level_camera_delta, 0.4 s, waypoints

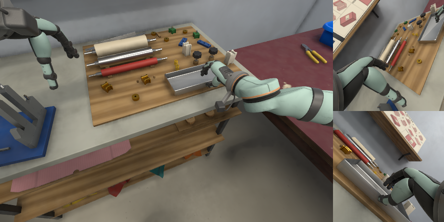R 135 340 407, -22 81 54, -30 -59 75, 25, tips 13 18 105, 20 55 106, 5 56 105. L -207 189 259, 0 100 0, 0 0 -100, 81, tips 13 10 103, 18 -89 104, 3 -89 105. Base. Head 0 34. Camera 392, 0 79 61, 100 0 0

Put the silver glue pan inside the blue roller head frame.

R500501498500501499493t500508499i500497499m500498499 L500500500500500500500 B500500500
